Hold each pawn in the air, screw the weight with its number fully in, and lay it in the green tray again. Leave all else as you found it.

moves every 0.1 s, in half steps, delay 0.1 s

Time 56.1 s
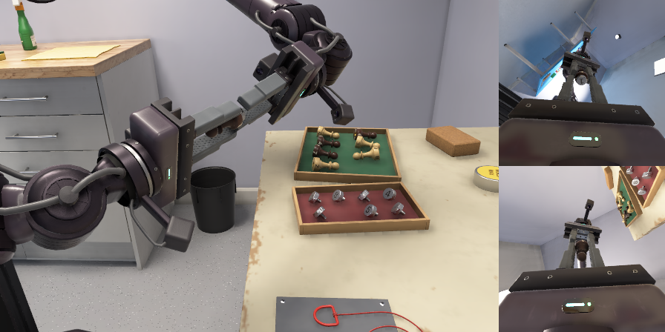C525 R493537369568488572488595528026e369541305 L494537370438514423548428449031e472488471

R496496500430516411500 L494496503570484589500
R496498500430516411500 L494498503570484589500
R496498502430516411500 L494496503570484587500
R496498502430516411500 L494494503570486587500
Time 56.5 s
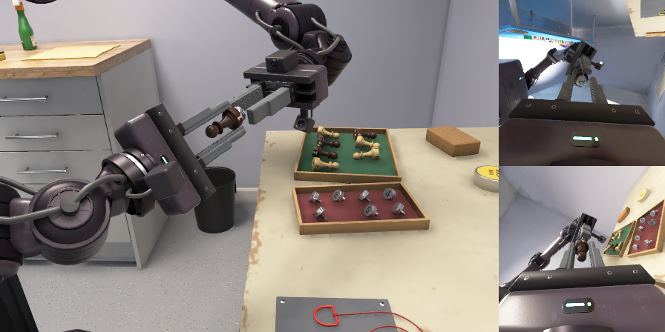C525 R493537369566480573552581474026e370536300 L494537370439514422579507439031e471489472

R496496502430516411500 L494496503570484589500
R496496502430518411500 L493498505572484589500
R496498502428518411500 L494494503570484589500
R496498500428516413500 L494494503570484589500
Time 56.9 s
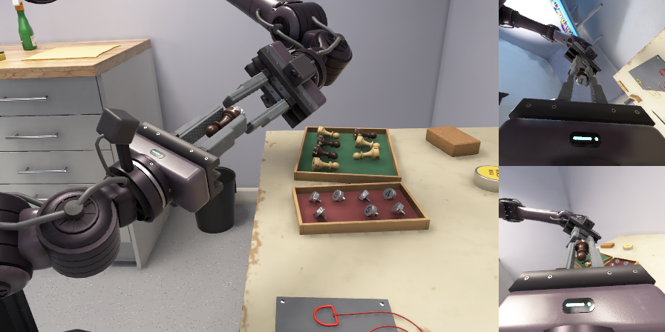C525 R492537369561477576579508439026e375529297 L494537370438514423553580473031e472489472

R498498500430516413500 L494496503570484589500
R498498502430516413500 L494496503570484589482
R496498502451510438500 L493496505549488562500
R496498500481504476500 L493496505519496524500
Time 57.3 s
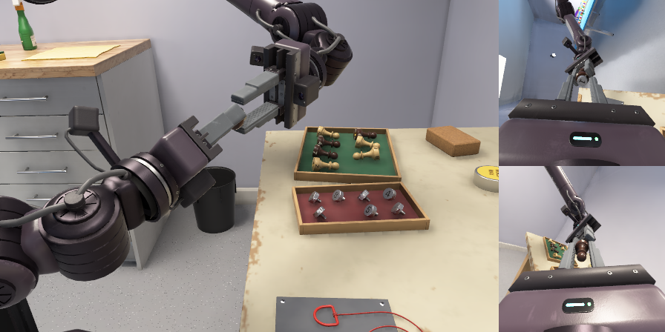C525 R492537369557481580551432448026e381520295 L494537370438514423491597524031e472488471

R496498502496500496500 L494494503504500504500
hold
hold
R498498502502500502500
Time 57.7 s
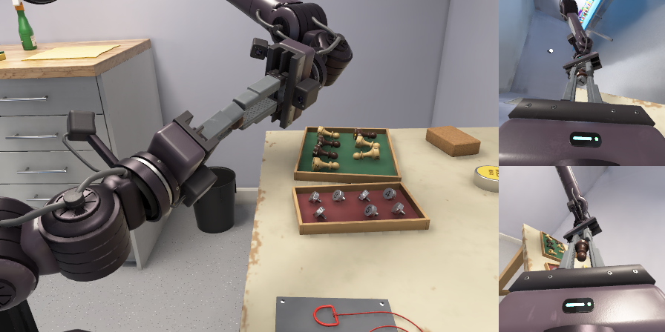C525 R492537369556481581547427451026e382519295 L494537370438514423486595528019e472488471

R498498502521496527500 L494496503479504473500
R496498500551488562500 L492496503449512436500
R496498500567484582500 L492496501433516416500e502502498
R498498500570484587500e481536510 L492494501430516411500e500504500
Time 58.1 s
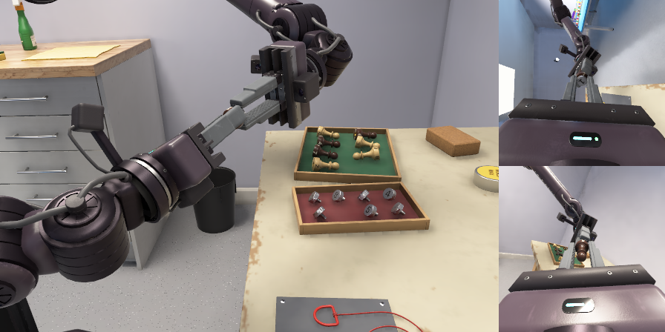C525 R492537369558479579568460439026e380522296 L494537370438514423518598503019e472488471

R498498502572484589500 L492496501428516411500
R498498502572484589500 L492496501428516411500
R498500502570484587500 L492496501428514411500
R498498502570484587500 L492494501430514411500e498502502
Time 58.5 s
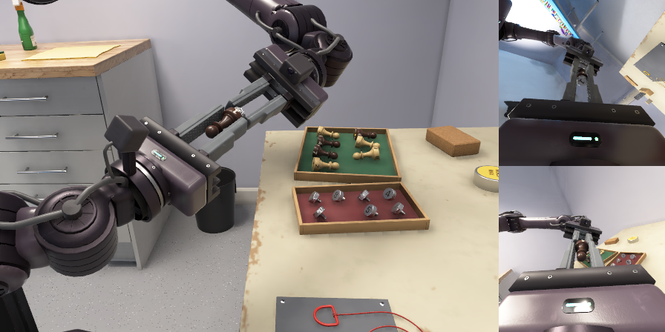C525 R492537368564478574574544450026e374530297 L494537370438514423570554453019e472488471

R498500502572484589500 L492496501430516409500e502502498
R498500502572484589500 L494496501428516409500e500498498
R498500502570484589500 L494496501428516411500
R498498502570484587500 L494494501430514411500
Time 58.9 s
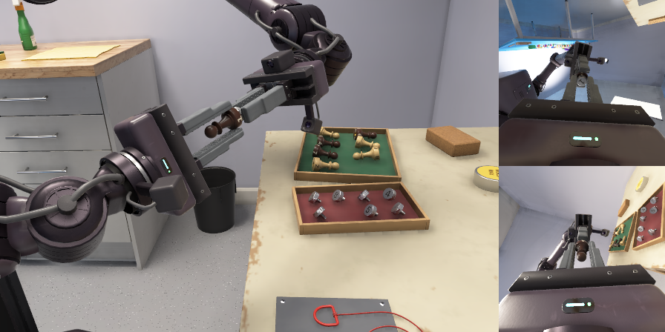C525 R492537368568483571527596498026e369537300 L494537370438514423571469437019e472488471

R498500502570484587500 L494496501430514411500
R498500502572484589500 L494496503430516409500
R498500502572484589500 L494498503430516411500
R498500502570484587500 L494496501430516411500e502498498
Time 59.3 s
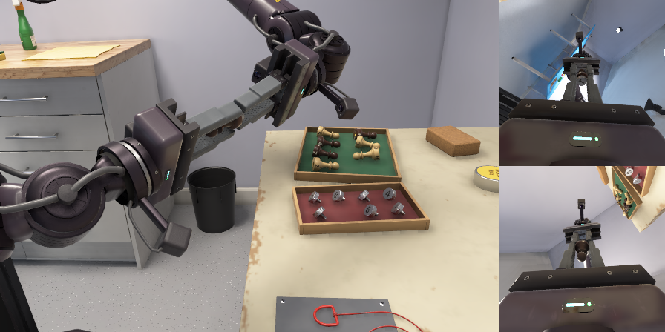C525 R492537369568490573460578548026e368542305 L494537370438514423520408467019e473484470

R498500502570484587500 L494498501430516411500
R498498502572484587500 L492496503430516411500
R498498502572484589500 L492496503430516411500
R498498500570484589500 L494496501430516411500
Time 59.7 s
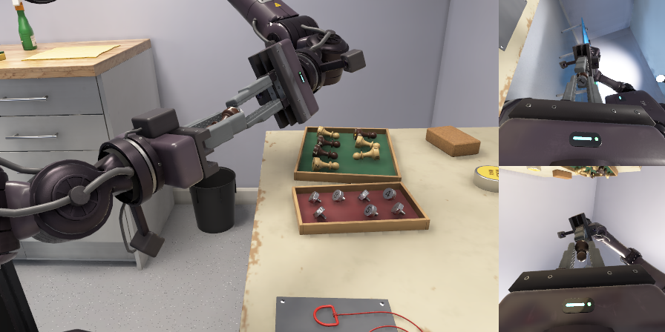C525 R492537369563494577423503564026e371544312 L494537370439514422455413520019e473483469

R498498500570486589500 L494498501430518411500
R500498500572486589500 L494496501430516409500
R498498500572486587500 L494496503428516411500
R498498500570486587500 L492496503430518411500
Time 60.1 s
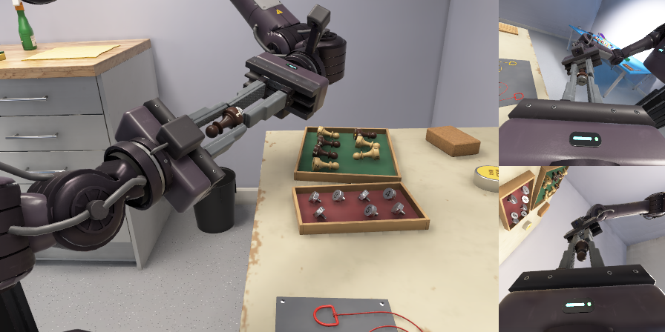C525 R492537369558492581442426534026e376544318 L494537370439514422421481559020e476480465

R498496500549490562500 L492498503451512438500
R498496500521496527500 L492494501479506475500
L494496501
R500498500
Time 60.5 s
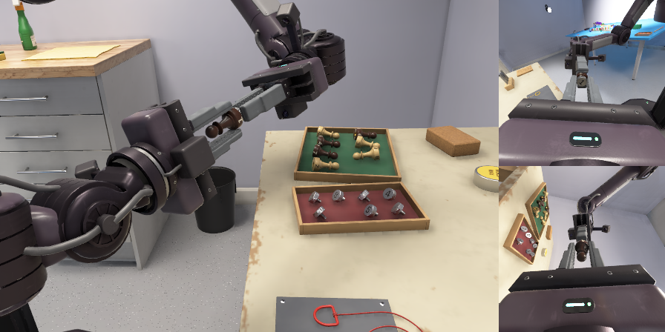C525 R492537369556489582473404506026e379544323 L493537370438514423427528563019e477479463

hold
L494496501500500500512
hold
hold
hold
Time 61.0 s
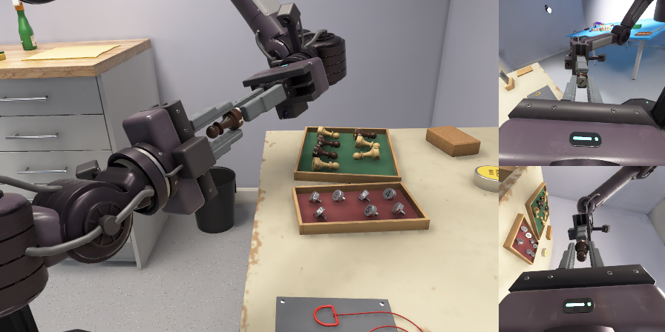C525 R492537369556489582473404506025e379544323 L494537370438514423427528563019e477479463

hold
hold
L496496502500500498507
R496498500491502489500 L505494513
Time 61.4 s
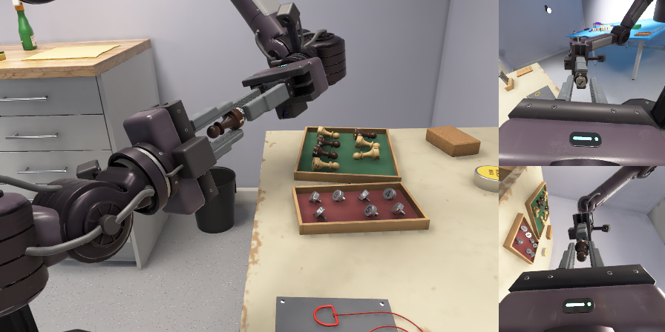C525 R492537369556489582473404506025e379544323 L493537370438514423427528563031e477479463

R496498500479504473500 L515492528502500498500
R496498500465508456500 L515494528511498495500
R498496500453512440500 L508494517523496489500
R496498498444514431500 L501494508534494484500
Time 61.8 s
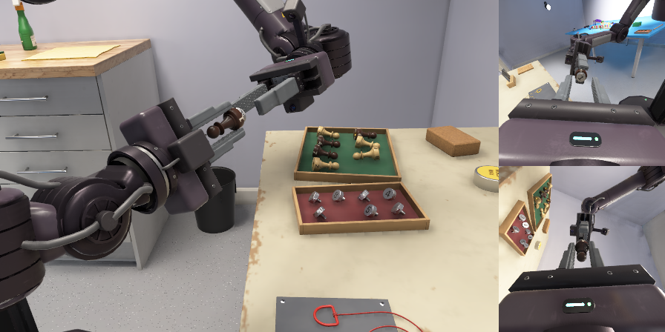C525 R492537369557491582455413521025e378544321 L497536374439518423428527563038e477477463

R494498497437514422500 L498496504543492479500
R496498500431516415500 L498498504551490474500
R498498500430516413500 L498500504554490472500e454372408
R496498500433516416500 L500500504552490472500e444398427
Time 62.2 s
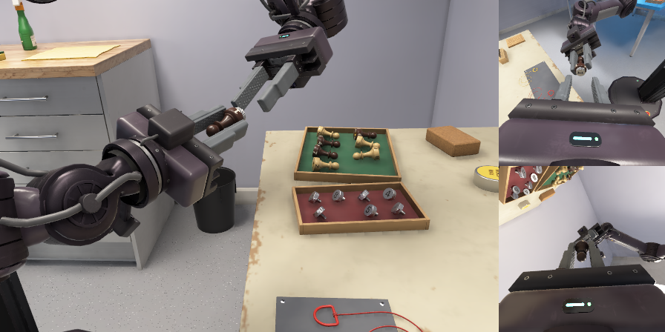C525 R493537369562494578424470558025e373545315 L498536375449550430427518566038e473449448

R498498500440514427500 L500500504545492475500e446426447
R498498502447512435500 L500500504541492479500e454454481
R498498502449512438500 L500502502541492481500e465474510
R498496500444514429500 L498500502543492479500e476486515
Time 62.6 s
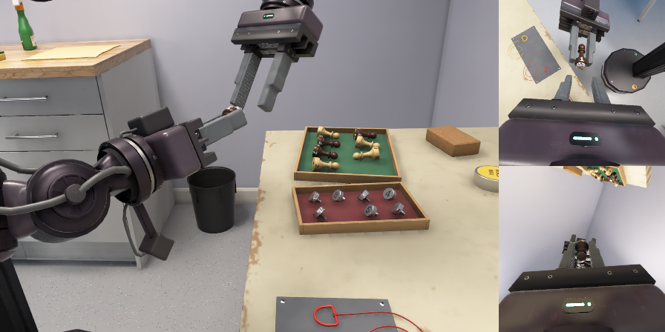C525 R493537369566493575434543562025e370544310 L498537376466580451425508565038e461431437

R498496500439514422500 L492500497543494479500e490492503
R496496500433514418500 L480500482530496485500e503498488
R496498498435514420500 L472504466515496492500e510504485
R498498500451512438500 L472506466506498497500e517510492
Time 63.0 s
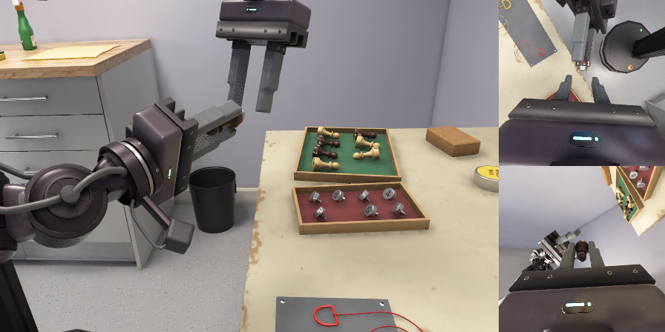C525 R493537369568488572481592534025e369541305 L496537374479594474422501563038e458428439

R498500500468508460500 L477504475502500498462e520514500
R496498502484504480500 L485500488e514510502
hold
hold
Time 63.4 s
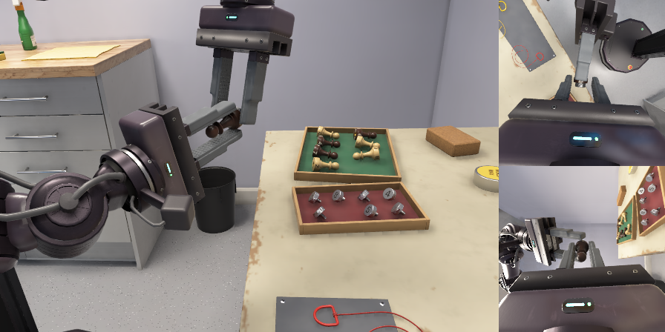C525 R493537369568484572515599508025e369539302 L492538369481595477422500562038e460430439

hold
hold
hold
hold
R498498500500500500512
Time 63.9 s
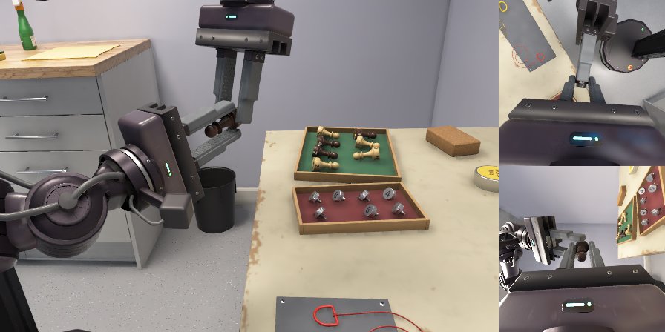C525 R492537369568484572515599508025e369539302 L492538369481595476422500562025e460430439

hold
hold
hold
R491498495 L502498504
R471504470502498500500 L516494522e508514517
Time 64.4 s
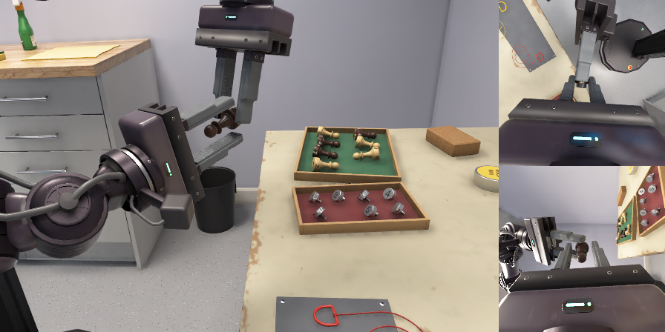C525 R493537369568484572515599508037e369539302 L492538369481595476422500562025e460430439

R454510448502494502500 L526492537e514524536
R448512446504486504500 L524496535500496500500e516526534
R455508454507482507500 L525504529500484500500e518530536
R475506473505486505500 L540522541498458498500e516544552
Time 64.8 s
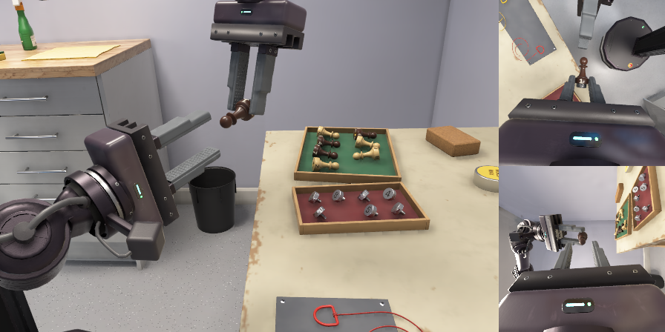C525 R485539360565484575513599510037e362538296 L497537375481595476421500561025e462434446

R491500493 L556540555496434496500
L565548566495422495500
L568550570493416495500
L569552568495414495500
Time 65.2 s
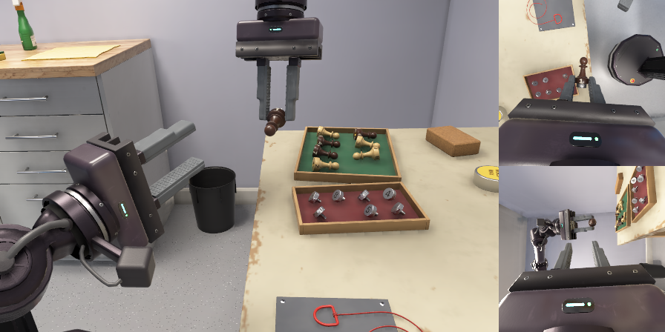C525 R482540356560484578510599513037e361537294 L509545386496595468402503521025e463445460

L571552567495414495500
L573552567495414495500
L572552569495412495500
L572552571495412495500
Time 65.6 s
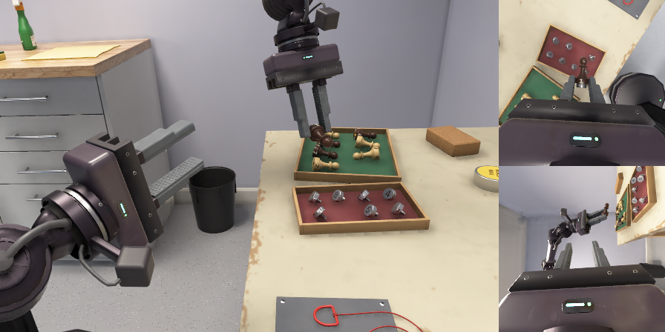C525 R482540356560484578510599513037e361537294 L525558401519593468410504457025e463455470

L570550571495414495500
L571550569495416495500
L563548562496424496500
L542548541498448496500
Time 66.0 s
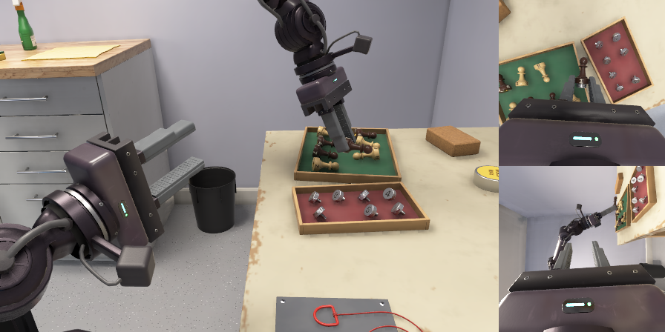C525 R482540356560484578510599513037e361537294 L541570416538591484455503411025e467467472

L520544522498472496500
L505534511500488498500
L500522504500496498510
L498510502500500498509
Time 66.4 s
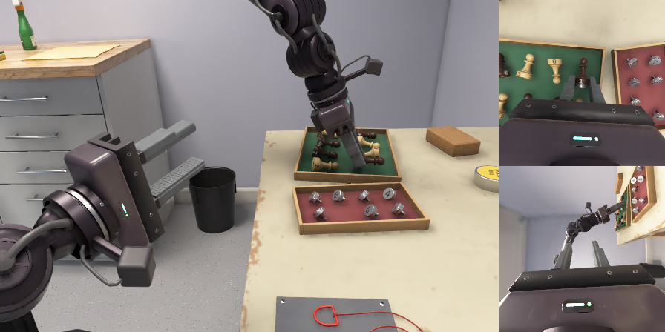C525 R482540356560484578510599513037e361537294 L547580422542590493480502402025e470479472

hold
L496498500500500500500
hold
hold
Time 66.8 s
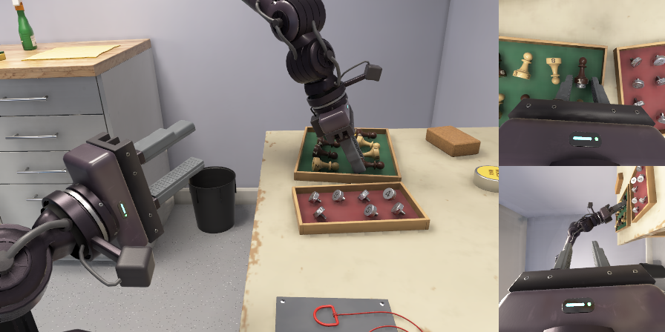C525 R482540356560484578510599513037e361537294 L547582422543590494480502402035e471481472

hold
hold
hold
hold
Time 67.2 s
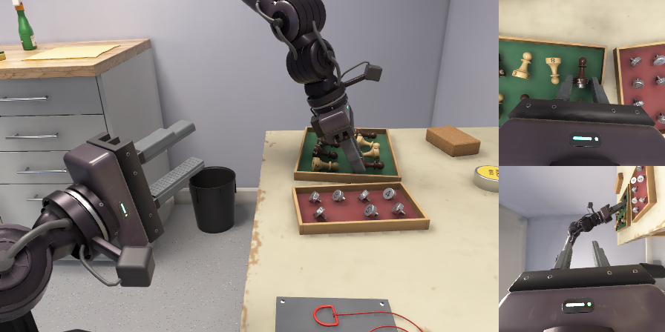C525 R482540356560484578510599513037e361537294 L547582422543590494480502402034e471481472

L500496500
L500496498
hold
L498498500
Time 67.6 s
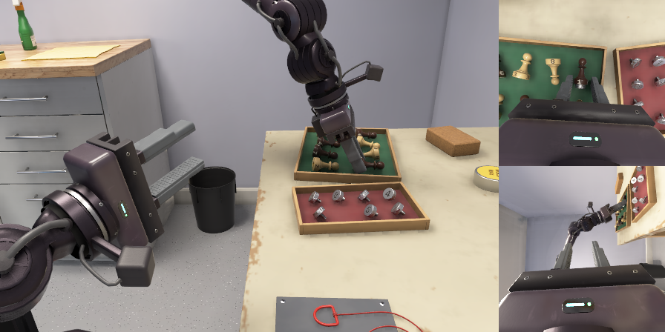C525 R482540356560484578510599513037e361537294 L548582422543590494480502402034e471482472

hold
hold
L488474503
L481456506
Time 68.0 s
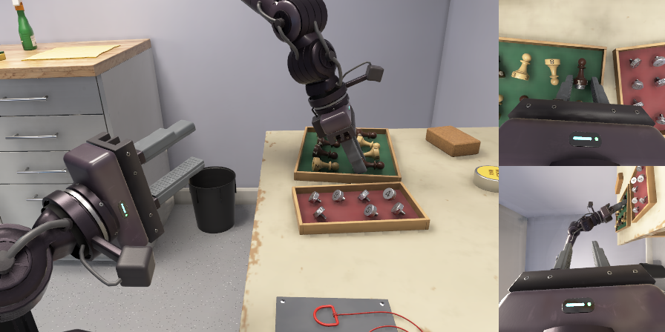C525 R482540356560484578510599513037e361537294 L548582422543590494480502402034e471482472

L488456513501498508500
L504468519502496516500
L516480520502496516500
L516490520502494514500
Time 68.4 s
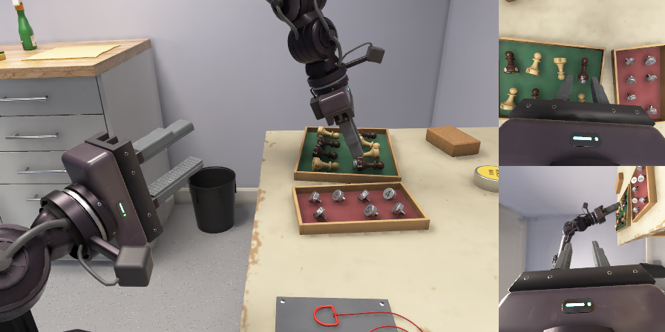C525 R481540356560484578510599513037e361537294 L547574424538593495481502402034e470476472

R498498500 L516492520503494510500
L510494519503496512500e507614489
L506496521502496514500e511608473
L505498513502496514500e519580458
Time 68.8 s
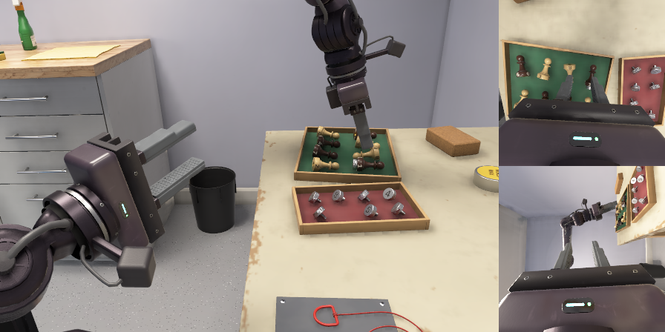C525 R482540356560484578510599513037e361537294 L551572428528596497485502401034e472493471

L505500509504498515500e525536455
L509496507505498513500e529500457
L511492509503496510500e529484461
L509492511501496510500e524478465
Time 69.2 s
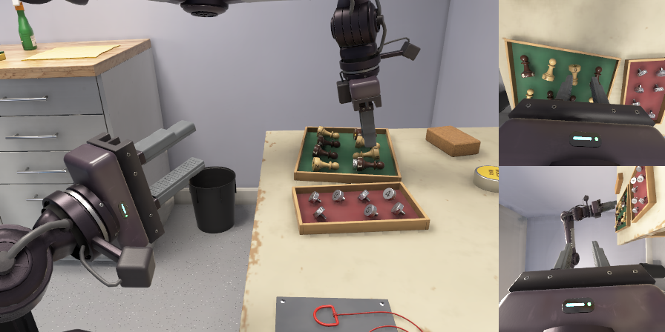C525 R482540356560484578510599513037e361537294 L554573430517599500487502401034e476501463

L509494513501496510500e525472463
L509498511501498510500e523472458
L511492511503498506500e523474458
L507488511e517482472
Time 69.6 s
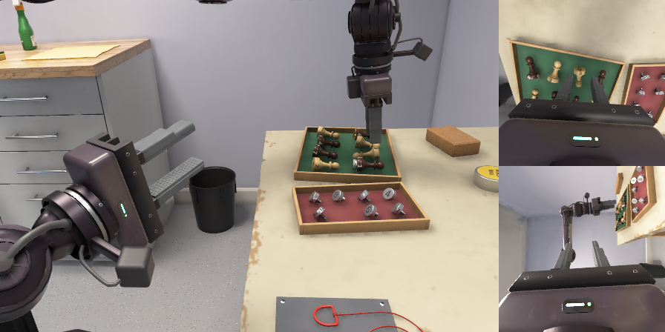C525 R482540356560484578510599513037e361537294 L556572433509600501489502401034e481495456

hold
hold
hold
hold
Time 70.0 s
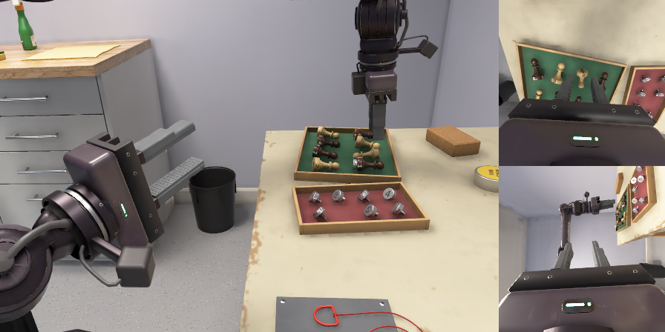C525 R482540356560484578510599513037e361537294 L558571434507600502490503401034e483493454

hold
L496498498
hold
hold
L496498500
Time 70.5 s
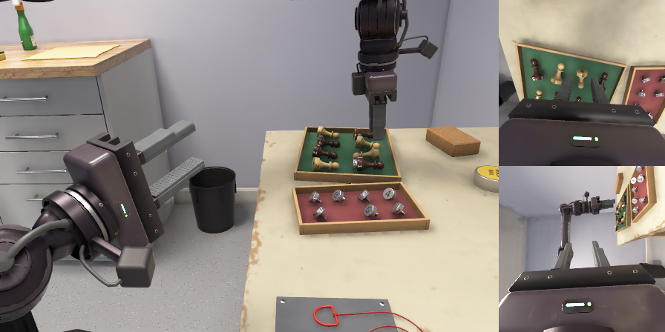C525 R482540356560484578510599513037e361537294 L558571434508600502490503401034e483493454

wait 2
L496516500500498500500
L498536500
L500546500
L500542500
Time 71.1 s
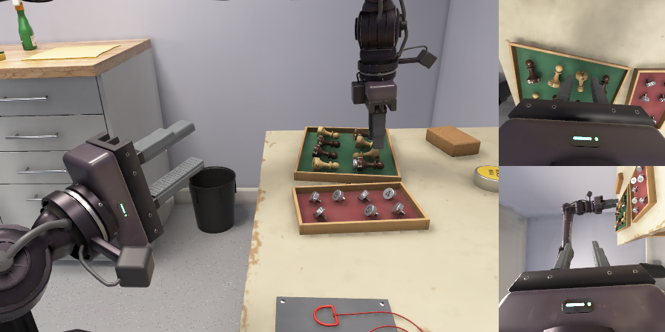C525 R482540356560484578510599513037e361537294 L558577434507600502491503400034e483494453

L498526500
L496510502500500500465
L496502500
hold
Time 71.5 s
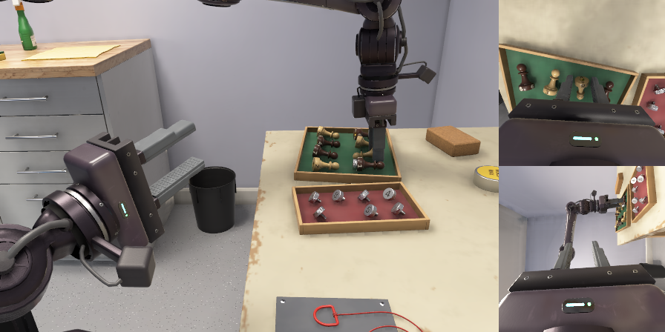C525 R482540356560484578510599513037e361537294 L558582434507600502491503400034e484497451

hold
hold
hold
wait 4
L494496501
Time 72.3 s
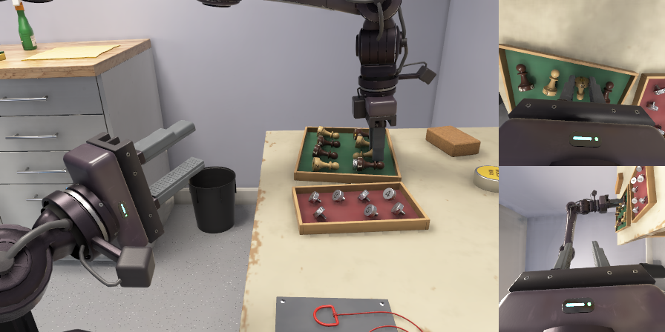C525 R482540356560484578510599513037e361537294 L558582434507600502491503400025e484497450

hold
hold
hold
L494470499
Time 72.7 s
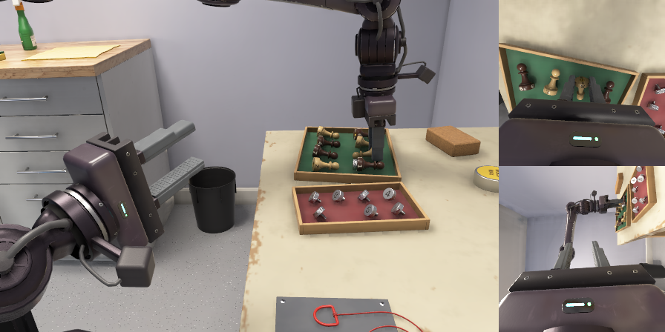C525 R482540356560484578510599513037e361537294 L558582434507600502491503400025e484497451

L491444495500498500500
L472442479498488504500
L455452458497482506500e497474512
Re506500503 L442456445497478506500e496458514
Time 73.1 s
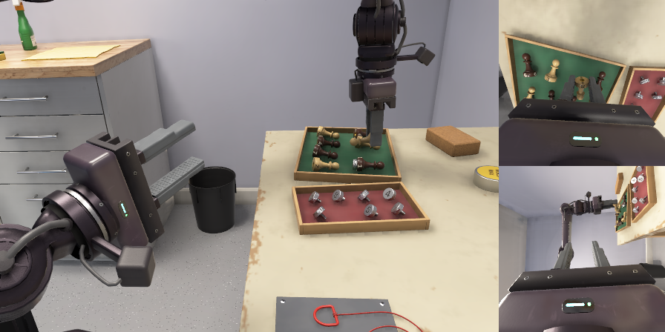C525 R482540356560484578510599513037e361537294 L555572431506600501496502400025e483494454

Re506500503 L433458436495472507500e495454511
Re506500503 L427462433495470509500e497456506
L422460430495468511500e496458502
L418456426495466511500e496458500
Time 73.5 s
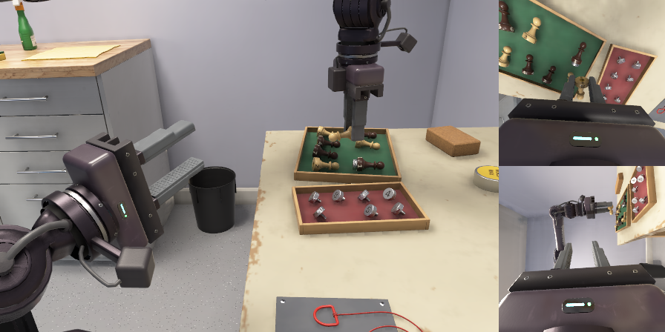C525 R482540356560484578510599513037e361537294 L540564416500600499517499401025e481484458

R498496502496500502500 L417456422495464511500e499458492
R496494502493500505500 L415454420493464511500e499464492
R496490500489500509500 L415452418493464511500e499470492
R498486500485500510500 L415452418495464511500e504476484
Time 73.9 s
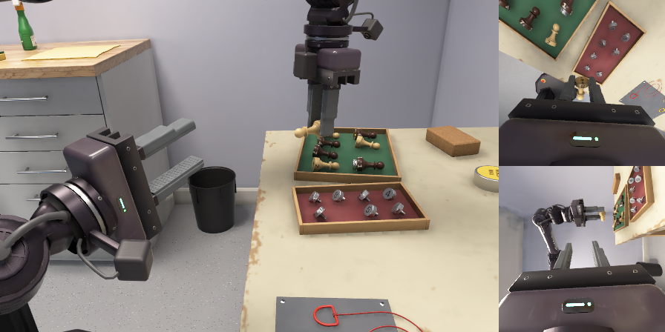C525 R482539356561488579507599509037e361536293 L522554399493600493543497410025e479476459

R498484500482500514500 L415454418495464511500e506482481
R498484500480500516500 L415454418493466511500e506484481
R496484500480500516500 L415452416493466511500e507480479
R496486502482500512500 L419454420493466511500e507480475
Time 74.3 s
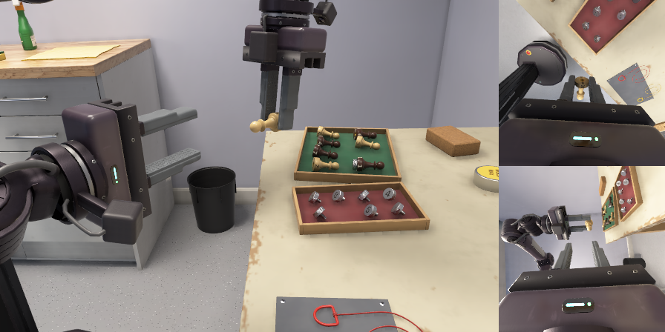C525 R482536356561506579496600495037e362530289 L504545381488598487566498425025e480472457

R496490502489500509500 L433462436495472509500e507484477
R498494500493500505500 L453472452495480507500e506490483
L475486475e503492488
R498498502 L491496493
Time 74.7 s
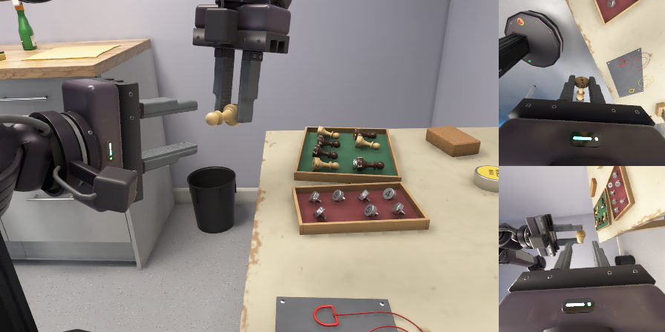C525 R482535356560516578490599488037e364525286 L492538369485597481579500439025e481469453

hold
hold
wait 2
L498498498
hold
